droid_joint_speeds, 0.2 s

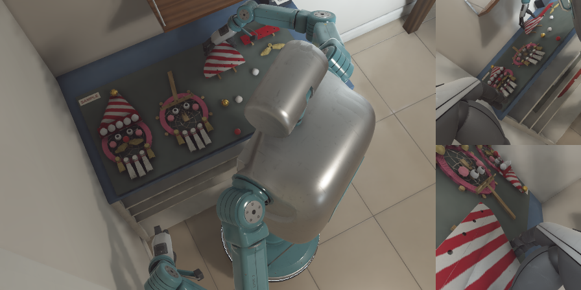R joints 37 53 -44 73 89 -47 -55, 517 -373 66, 9 -6 -99, 65 76 2, 96, tips 16 -13 122, 21 108 123, 4 99 125. L joints -41 34 78 140 102 -98 -37, 179 410 281, 0 0 -100, -77 64 0, 96, tips 15 12 123, 21 -106 124, 4 -106 125. Torso joints 368. Base. Camera -78 497 1553, 23 -32 -92, -84 -55 -2

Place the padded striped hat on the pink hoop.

[0.11, -0.10, -0.07, 0.01, -0.13, -0.05, 0.19, 0.10, 0.000, 0.000, 0.000, 0.000, 0.000, 0.000, 0.000, 0.000, 0.000, 0.00, 0.00, 0.00, -0.01, 0.00, 0.00, 0.00, 0.00, 0.000, 0.000, 0.000, 0.000, 0.000, 0.000, 0.000, 0.000, 0.000, 0.000, 0.000, 0.000, 0.00]
